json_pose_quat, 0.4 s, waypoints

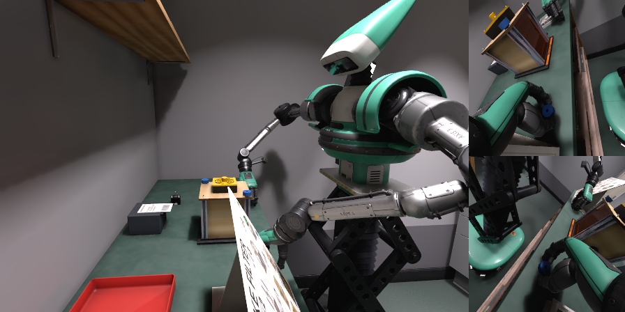R 319 -257 15, -2 -1 -100, -10 99 0, 30, tips 15 23 125, 23 69 126, 6 67 124, -10 43 56, -22 41 51. L 326 198 14, -1 0 -100, -51 86 0, 26, tips 15 -26 123, 23 -67 124, 6 -68 125, -10 -43 55, -22 -42 50. Base. Camera 473 798 450, -7 -98 -21, -100 7 0
{"right": {"position": [0.319, -0.257, 0.015], "rotation": [0.009, 0.052, -0.999, 0.003], "gripper": 0.030, "thumb": [0.015, 0.023, 0.125], "index": [0.023, 0.069, 0.126], "middle": [0.006, 0.067, 0.124], "ring": [-0.010, 0.043, 0.056], "little": [-0.022, 0.041, 0.051]}, "left": {"position": [0.326, 0.198, 0.014], "rotation": [0.003, 0.267, -0.964, 0.000], "gripper": 0.026, "thumb": [0.015, -0.026, 0.123], "index": [0.023, -0.067, 0.124], "middle": [0.006, -0.068, 0.125], "ring": [-0.010, -0.043, 0.055], "little": [-0.022, -0.042, 0.050]}, "base": [0.000, 0.000, 0.000]}

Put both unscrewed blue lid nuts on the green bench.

{"right": {"position": [0.320, -0.257, 0.047], "rotation": [0.009, 0.035, -0.999, 0.003], "middle": [0.006, 0.068, 0.125], "ring": [-0.010, 0.043, 0.059], "little": [-0.021, 0.038, 0.054]}, "left": {"position": [0.326, 0.198, 0.045], "rotation": [0.003, 0.246, -0.969, -0.001], "gripper": 0.030, "thumb": [0.015, -0.023, 0.124], "index": [0.024, -0.067, 0.124], "middle": [0.006, -0.067, 0.124], "ring": [-0.010, -0.041, 0.059], "little": [-0.022, -0.040, 0.053]}}
